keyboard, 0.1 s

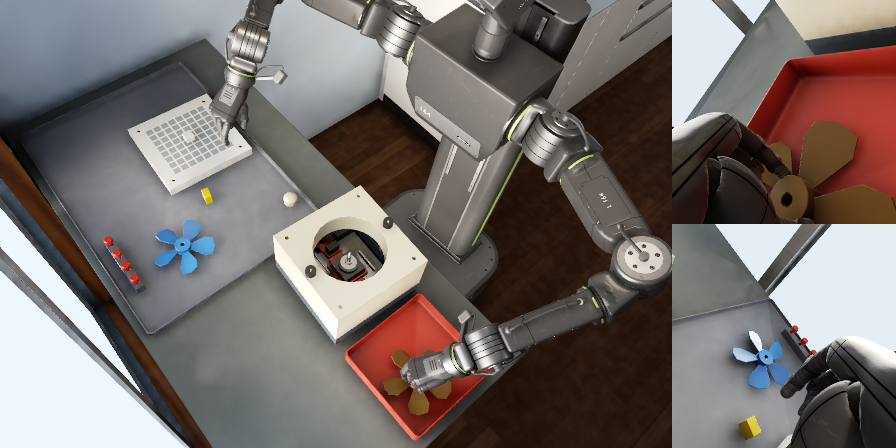R -177 932 802, 0 100 0, -53 0 -85, 32, tips 13 9 104, 12 69 105, 6 37 62, -8 34 55, -17 33 50. L 220 1111 326, 0 100 0, 99 0 17, 20, tips 12 -16 104, 12 -61 105, 5 -37 53, -8 -35 47, -18 -35 43. Base. Camera 1138, 4 85 52, 100 -5 0

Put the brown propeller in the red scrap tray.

L> r7 z5 index 0 -2 0
